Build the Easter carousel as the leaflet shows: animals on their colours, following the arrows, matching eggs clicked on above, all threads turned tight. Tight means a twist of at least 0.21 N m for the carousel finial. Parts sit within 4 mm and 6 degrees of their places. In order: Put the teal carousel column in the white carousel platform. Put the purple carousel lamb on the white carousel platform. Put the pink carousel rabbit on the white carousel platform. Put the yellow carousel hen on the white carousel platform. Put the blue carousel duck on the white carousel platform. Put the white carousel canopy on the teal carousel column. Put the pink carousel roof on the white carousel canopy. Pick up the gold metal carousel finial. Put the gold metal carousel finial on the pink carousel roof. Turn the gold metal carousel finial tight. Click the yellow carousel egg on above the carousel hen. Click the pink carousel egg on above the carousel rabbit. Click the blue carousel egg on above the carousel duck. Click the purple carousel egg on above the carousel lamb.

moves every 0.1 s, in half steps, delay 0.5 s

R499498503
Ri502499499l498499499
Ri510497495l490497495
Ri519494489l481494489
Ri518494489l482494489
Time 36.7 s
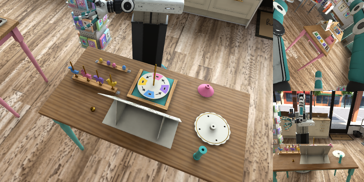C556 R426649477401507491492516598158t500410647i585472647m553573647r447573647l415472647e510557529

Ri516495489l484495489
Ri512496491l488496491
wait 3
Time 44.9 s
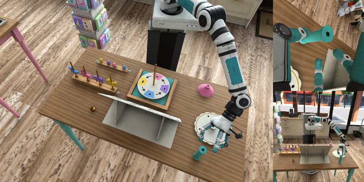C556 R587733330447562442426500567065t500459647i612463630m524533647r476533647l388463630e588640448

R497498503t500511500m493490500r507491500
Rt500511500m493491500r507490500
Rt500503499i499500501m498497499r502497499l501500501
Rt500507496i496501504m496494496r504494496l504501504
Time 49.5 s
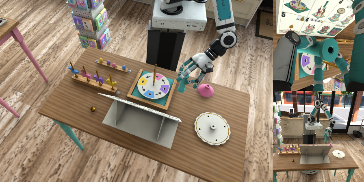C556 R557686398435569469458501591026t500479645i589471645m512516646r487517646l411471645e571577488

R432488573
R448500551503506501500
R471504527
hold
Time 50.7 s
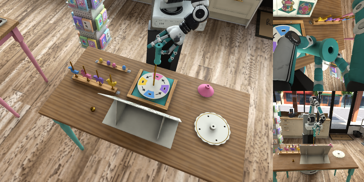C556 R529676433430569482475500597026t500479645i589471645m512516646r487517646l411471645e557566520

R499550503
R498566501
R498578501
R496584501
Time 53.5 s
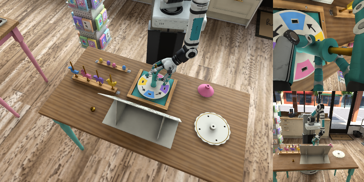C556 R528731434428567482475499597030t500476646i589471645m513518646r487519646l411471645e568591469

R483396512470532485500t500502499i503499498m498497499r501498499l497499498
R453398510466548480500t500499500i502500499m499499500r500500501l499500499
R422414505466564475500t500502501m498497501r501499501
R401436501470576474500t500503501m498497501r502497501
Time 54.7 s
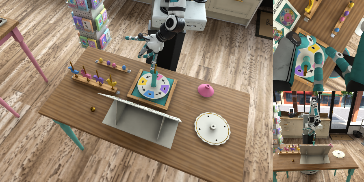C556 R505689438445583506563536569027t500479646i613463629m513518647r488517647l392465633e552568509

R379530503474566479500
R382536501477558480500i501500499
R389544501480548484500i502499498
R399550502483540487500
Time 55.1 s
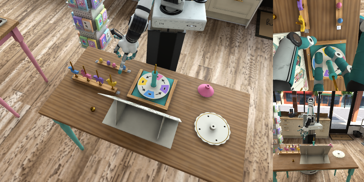C556 R479691437472595515596526512025t500480646i612463630m512517647r489517647l392465634e540571500

R425548502489528491500i504499496
R452542501494514496500
R479524501498506501500i503499497
Ri503499497
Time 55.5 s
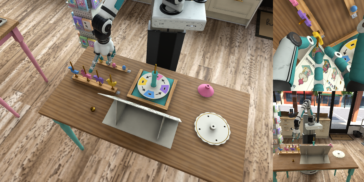C556 R454699437494600506593508463024t500480646i610464632m512516647r488517647l392465634e521580494

hold
hold
hold
hold
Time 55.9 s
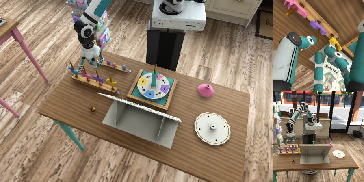C556 R439709436501600500585499447024t500480646i611464631m512516646r488517647l392465634e506590490

R504498501
R506500500
hold
R503498501
hold
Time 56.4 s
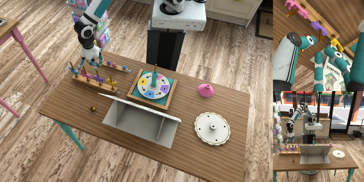C556 R439709436500600500584500446024t500480646i611464631m512516647r488517647l392465634e506591490

hold
R503526501
R504552501t500501500i501499498m499499500r501498500l495499495
R504558501t500505500m497496500r503495500
R503546501
R503526501t500505500i503499497m497496500r503495499
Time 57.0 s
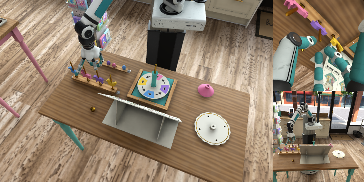C556 R440709436500600500584500446024t500480646i611464631m512516647r488517647l392465634e506591490

Rt500505500m497496500r503495499
Rt500505500m497496500r503495500
R503496503t500505500m497495500r503496500
Rt500505500m497495500r503496500
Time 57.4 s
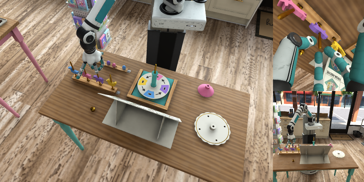C556 R440718436500600500584500446021t500481646i610464632m511515647r489515647l392465633e503595488

Rt500500499m499498500r504495502
Rt500504497i503500498m497496497r503496497l496499496
Rt500508494i500501500m495494494r505493493l499499499
Rt500512493i496502503m493492493r506492491l502501502
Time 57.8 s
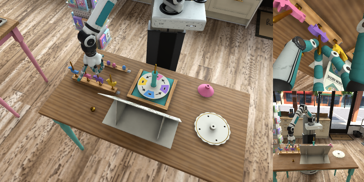C556 R440722436500600500584500446009t500488647i609464632m508511647r493509647l392465633e502596487

Rt500510495i494502505m495494495r505494494l505501504
Ri494502505m495494496l505502504
Ri494502505l505502504
R501494502t500508495i494502504l504501503
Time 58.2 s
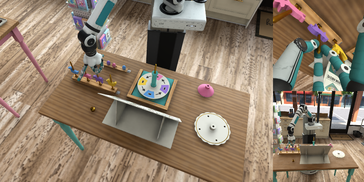C556 R440721436500600500584500446005t500489647i610464632m507508648r494507650l392465633e503596487

R501474502i493502504m495493495
R503450501
R504426501i494502504
R505408496499506498500i493502504
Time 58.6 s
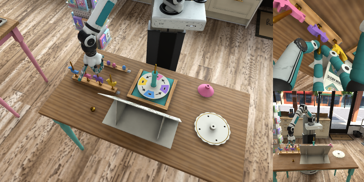C556 R440722436500600500584500446003t500491646i605466636m506508647r494507647l396466637e502596487

R513392487499514498500
R522382478500522500500i497501501r506493495
R538382462500530500500t500509495i498500501m494492495l501500500
R552392449502534499500i498500501r506492494
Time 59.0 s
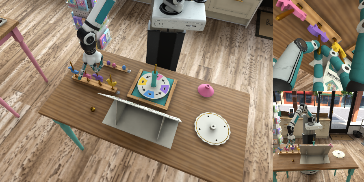C556 R440717436500600500584500446003t500491646i597469641m506509647r494507646l399467640e504594488

R570412439502538499500
R586430435499542498500m494492494l504502502
R601452437499546498500l506502503
R611470442501548497500
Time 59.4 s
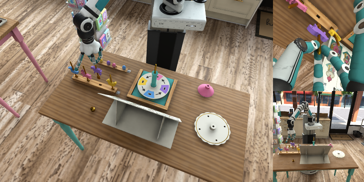C556 R442695433500600499579500438003t500491646i591471645m507509647r494507646l400467640e512586493

R619490452502548499500r507493495l506502503
R623504463500550500500
R625516477499552498500
R627526489499552498500
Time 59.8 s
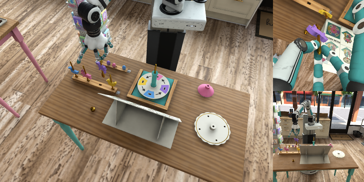C556 R457675420500600500558500419003t500491646i589471645m506508647r494507646l402468641e521581492

R623536503499550498500
R621542514501548497500
R617548528501546497500
R613552536500544500500
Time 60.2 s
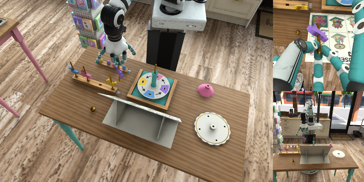C556 R482672409500600501525501403003t500491646i589471645m507508646r495507647l409470644e532577491

R606556547500540500500
R600560553501536497500
R589568557501530497500
R574572557499524498500
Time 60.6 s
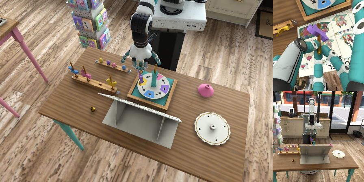C556 R509680408501600501488501401003t500491646i589471645m507508646r495507647l410471645e541574494

R551568544499516498500
R529558528499510498500
R511534513
R502510506
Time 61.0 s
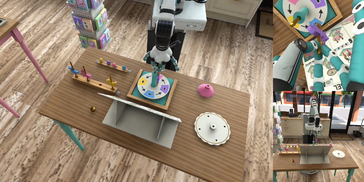C556 R532693417501600501459502409003t500491646i589471645m507508646r495507647l410471645e548571498

hold
hold
hold
hold
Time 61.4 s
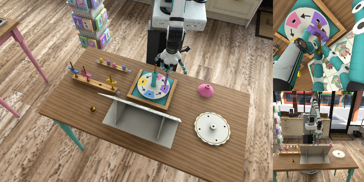C556 R545708426501600501447502415003t500491646i589471645m507508646r495507647l410471645e551572496

R495498504
hold
hold
hold
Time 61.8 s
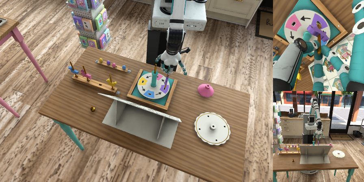C556 R545709427501600501447502415003t500491646i589471645m507508646r495507647l410471645e551572495

R496502501500506500500
R496508499500510500500m494492495r506492494l501500500
R496510499500512500500
R496512501500510500500
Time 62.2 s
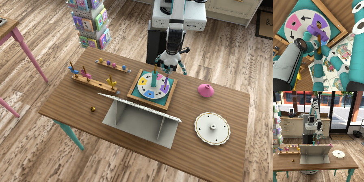C556 R545709427502600501447502415003t500491646i589471645m507508646r495507647l410471645e551572495

R497518503500506500500t501506497m496495497r504495496
R497524503
R499518503
Rt501507496
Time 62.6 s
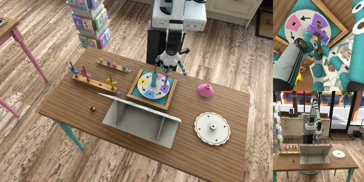C556 R545710427502600501444502417003t500491646i589471645m507508646r495507647l410471645e551572495

Rm495494496
Rt501509495m495493495r504494496
R499498503t501507496m496494496r503495497
R499486503t501507496
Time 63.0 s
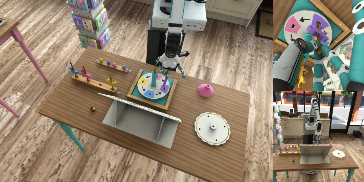C556 R544714426502600501440502420004t500490646i589471645m507508647r495507646l411471645e550574491

R497476503t501507496
R497480503t501507496
hold
hold
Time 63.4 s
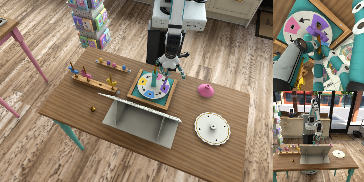C556 R544715426502600501440502420003t500491646i589471645m507508647r495507646l411471645e550574491

hold
R503500501500502500500
R505504503500504500500
R503512503
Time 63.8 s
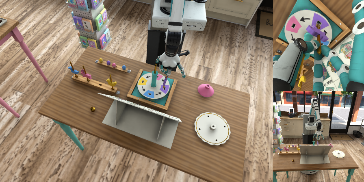C556 R544712427502600501440502420003t500490646i589471645m507508647r494507646l411471645e550573493

R501516502
R499512503
hold
hold
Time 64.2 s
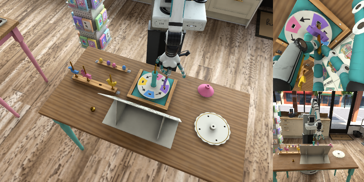C556 R545712426502600502439502421003t500490646i589471645m507508647r494507646l411471645e551573493

hold
R499484503
R498472501
R499478503
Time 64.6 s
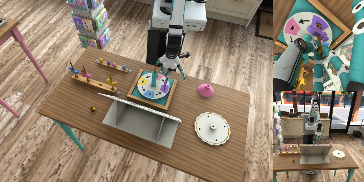C556 R545715426502600502438502421003t500490646i589471645m507508647r494507646l411471645e551574490

hold
hold
hold
R498504501
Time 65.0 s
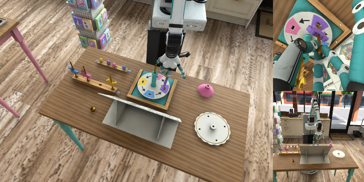C556 R545713426502600501438502421003t500490646i589471645m507508647r494507646l411471645e551574491

R496510499500498500500
R496516499
R498516501
R499510503
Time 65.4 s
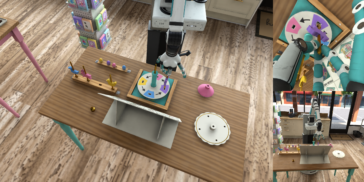C556 R545712426502600502438502421003t500490646i589471645m507508647r494507646l411471645e551573493

hold
hold
hold
R497510505497500499500
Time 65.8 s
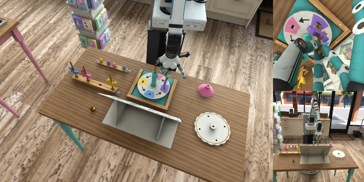C556 R545715426501600502439502421003t500490646i589471645m507508647r494507646l411471645e550574491

R498522507
R498526507497500499500
R498522507497500499500
R497512505497500499500
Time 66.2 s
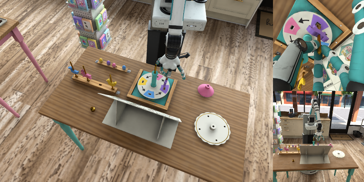C556 R545715426501600502439502421003t500490646i589471645m507508647r494507646l411471645e550575490

hold
hold
Rt501505497m496495497r503497498
R499498503500502500500t500502499m499498499r501499499
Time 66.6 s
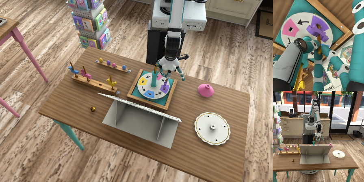C556 R545719426502600500439502421003t500490646i589471645m507508647r494507646l411471645e550576488

Rt500499500m500501500r499500500
R499498503500500500500m500501500r499500500
Rt500499500m501501500r499501500
R499496503
R499476503t500497500i502500499m502502500r498503500l498500499
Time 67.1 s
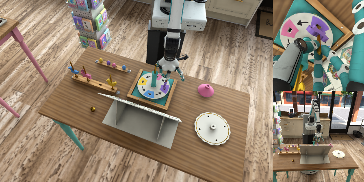C556 R545721427503600499439501421003t500491646i589471645m507508647r494507646l411471645e550576487

R494450502t500499500i503499499m500501500r499502500l497499499
R482428498497498497500t500496500i510497494m502503500r498504500l490497495
R465418495492498494500t500493500i513496492m503505499r496506500l487496492
R434420491480500485500t500493500i512496492r496506500l487496492
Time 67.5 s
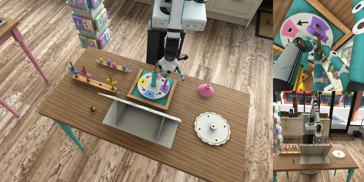C556 R545721427502600500439501421007t500489647i589471645m508510647r493508647l411471645e550576487

R408432491470500479500i512496491m502504500l488496492
R398450492463498479500i510497492l491497493
R401464495460498482500l494498494
R405476500458500487500i504499496r500501500l497499497
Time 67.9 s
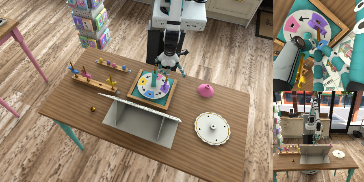C556 R542709426504600498439501421013t500486647i595469642m509512647r492511646l405469642e550573494

R404480503457502491500i502499498
R394484504456502496500
R382488508456502500500
R374494513463502508500l496499496
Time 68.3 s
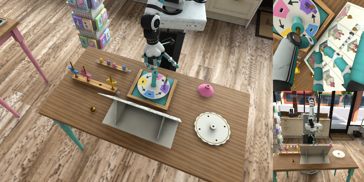C556 R524696423518595475439491421024t500480647i610464632m512516647r488516646l391464632e545569507

R370498516475504515500
R374504519490504520500
R377508522503504522500
R382512525520504521500
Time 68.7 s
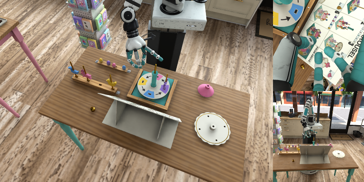C556 R502692423524581447437471428025t500480647i613463629m512516647r488517646l390464632e538569510

R387514527532504521500
R399514525538502519500
R409514524541500514500
R416518526544500511500
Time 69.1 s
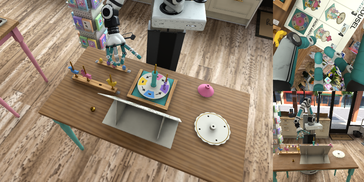C556 R474692426514574435440454435025t500480647i613463629m512516647r488517646l390464632e525573508

R413524529547500508500
R406532536550500504500
R402540541549498502500
R422542537537498502500
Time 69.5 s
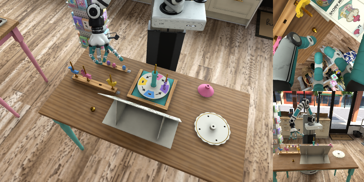C556 R450696432503588453444462426025t500480647i612463629m512516647r488517646l390464632e517577506

R448538528524500502500
R476522516
hold
hold
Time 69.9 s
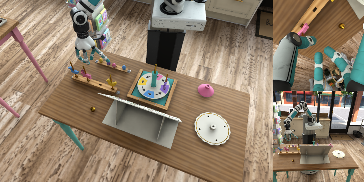C556 R430702441501599485446487417025t500480647i612463629m512516647r488517646l390464632e506587498

hold
hold
hold
hold
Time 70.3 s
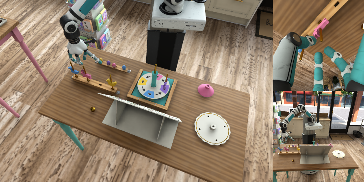C556 R420709446500600499446500416025t500480647i612463629m512516647r488517646l390464632e496598493

R506496500
hold
hold
hold
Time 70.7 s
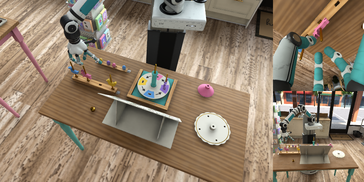C556 R420709446500600499446499416025t500480647i612463629m512516647r488517646l390464632e496598493

R502526499
R503552497502500499500t500502500m499498500r501499500l497499497
R503558497t500505500m497496500r503496500
R504546499t500505500m497496500
R503526503t500505500m497495500r503496500
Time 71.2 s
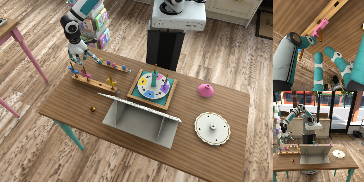C556 R421709445500600499446499416025t500480647i612463629m512516647r488517646l390464632e497597493

R503506503t500505500m497495500r503496500
Rt500505500m497495500r503496500
Rt500505500m496495500r503495500
Rt500505500m496495500r503495500
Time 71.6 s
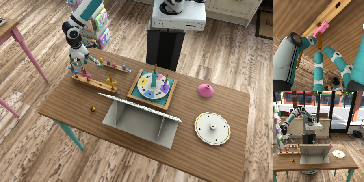C556 R421718445500600501446501416021t500482647i612463629m511515647r489516647l390464632e494602491

Rt500501500m495494502
Rt500505497i499501501m497496496r503497497l498499498
Rt500509493i495502505m494493492r505494494l501500501
Rt500513492i494502505m493491490r506492493l505501504
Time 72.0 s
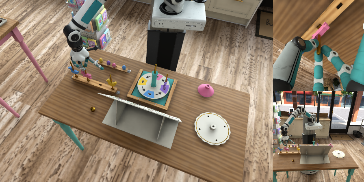C556 R421722445500600500446500416009t500488647i612463629m507510647r492511647l390464632e493603490

Rt500511493i494502505l507502506
Ri494502505m494491494l507502505
Ri494502505m494492494l506502505
R503494501i494502504l505502503
